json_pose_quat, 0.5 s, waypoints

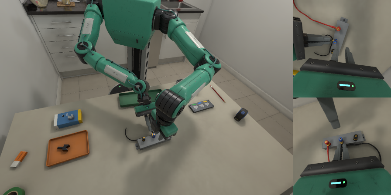R 653 339 45, 59 49 -64, 61 -79 -4, 5. L 702 382 98, -1 -1 -100, 70 71 -1, 21. Camera 991 369 608, -68 -14 -72, -30 95 9
{"right": {"position": [0.653, 0.339, 0.045], "rotation": [0.155, -0.861, -0.284, -0.393], "gripper": 0.005}, "left": {"position": [0.702, 0.382, 0.098], "rotation": [0.004, -0.379, -0.925, 0.006], "gripper": 0.021}}

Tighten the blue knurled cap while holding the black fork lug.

{"right": {"position": [0.656, 0.341, 0.045], "rotation": [0.156, -0.858, -0.284, -0.399], "gripper": 0.000}}
